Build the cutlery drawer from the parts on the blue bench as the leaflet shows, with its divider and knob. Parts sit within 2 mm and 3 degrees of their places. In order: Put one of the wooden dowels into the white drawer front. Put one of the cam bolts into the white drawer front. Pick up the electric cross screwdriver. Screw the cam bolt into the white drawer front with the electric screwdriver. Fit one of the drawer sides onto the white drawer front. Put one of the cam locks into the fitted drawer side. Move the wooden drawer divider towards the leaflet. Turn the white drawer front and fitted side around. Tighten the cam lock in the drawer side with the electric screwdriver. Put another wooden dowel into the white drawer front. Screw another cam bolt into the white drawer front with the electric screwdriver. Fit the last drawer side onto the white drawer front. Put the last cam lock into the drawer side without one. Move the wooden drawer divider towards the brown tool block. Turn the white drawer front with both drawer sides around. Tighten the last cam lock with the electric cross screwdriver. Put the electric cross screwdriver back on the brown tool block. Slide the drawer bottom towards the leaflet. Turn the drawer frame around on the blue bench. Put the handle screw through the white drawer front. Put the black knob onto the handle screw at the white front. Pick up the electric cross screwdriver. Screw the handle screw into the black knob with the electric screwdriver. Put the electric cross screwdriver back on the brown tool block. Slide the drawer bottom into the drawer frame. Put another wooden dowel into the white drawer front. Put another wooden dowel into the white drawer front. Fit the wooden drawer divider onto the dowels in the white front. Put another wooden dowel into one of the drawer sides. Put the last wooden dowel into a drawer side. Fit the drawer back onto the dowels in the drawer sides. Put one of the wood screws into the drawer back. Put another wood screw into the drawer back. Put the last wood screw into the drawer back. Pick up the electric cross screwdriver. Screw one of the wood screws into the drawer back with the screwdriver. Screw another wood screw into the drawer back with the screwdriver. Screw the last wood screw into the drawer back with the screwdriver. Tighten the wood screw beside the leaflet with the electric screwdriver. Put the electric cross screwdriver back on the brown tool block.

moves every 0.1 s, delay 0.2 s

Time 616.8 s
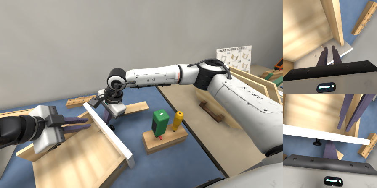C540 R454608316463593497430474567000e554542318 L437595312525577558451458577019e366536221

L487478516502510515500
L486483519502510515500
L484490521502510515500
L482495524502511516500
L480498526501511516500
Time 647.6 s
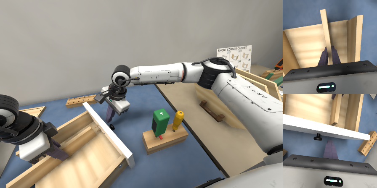C540 R457607320463593497429474566000e557540318 L422611283502600502427500568015e369529229

R492501492
R495500494
R496500496
R497500497
R497500497500500500500
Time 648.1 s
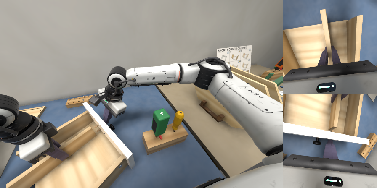C540 R454607317463593496429474566000e554540318 L422611283502600502427500568015e369529229

R498500497
hold
hold
hold
hold
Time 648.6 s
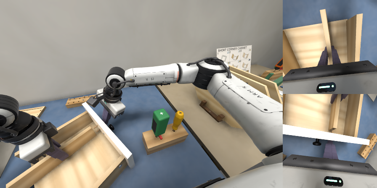C540 R453607316463593497430474566000e553540318 L422611283502600502427500568015e369529229

hold
hold
hold
hold
hold
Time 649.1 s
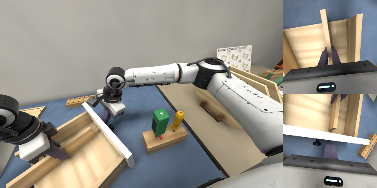C540 R453607316463593497430474566000e553540318 L422611283502600502427500568015e369529229

hold
hold
hold
hold
hold
